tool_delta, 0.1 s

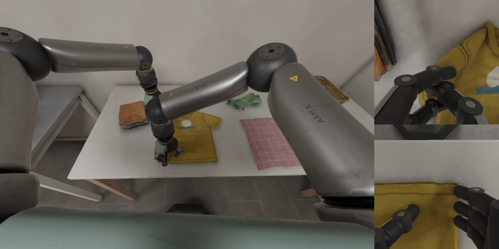R -82 577 264, 0 100 0, -100 0 -10, 45, tips 0 -32 145, 23 30 147, 0 30 147, -23 30 147. L -150 526 486, 7 100 1, 99 -7 9, 0, tips 0 -6 141, 23 14 138, 0 -19 152, -23 15 139. Base. Camera 612, 0 79 61, 100 0 0

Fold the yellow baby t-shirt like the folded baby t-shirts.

R500500509500500500499t500500500i500500500m500500500r500500500 L500500500t500480484i500500500m500537483r500500500 B500500500
